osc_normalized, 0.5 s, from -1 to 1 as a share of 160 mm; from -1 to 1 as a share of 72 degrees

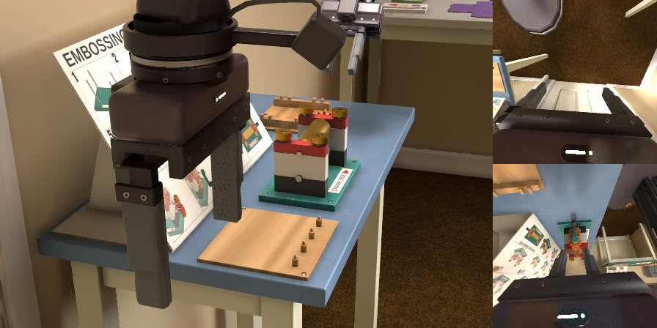R 528 -388 149, 0 71 -70, -100 0 -1, 32. L 433 419 243, 0 0 -100, 0 100 0, 110. Base. Camera 239 812 484, 34 -86 -39, -93 -35 -2

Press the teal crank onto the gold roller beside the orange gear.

[0.001, -0.037, 0.035, 0.000, 0.000, 0.000, 0.42, 0.000, 0.000, 0.000, 0.000, 0.000, 0.000, -1.00, 0.000, 0.000, 0.000]
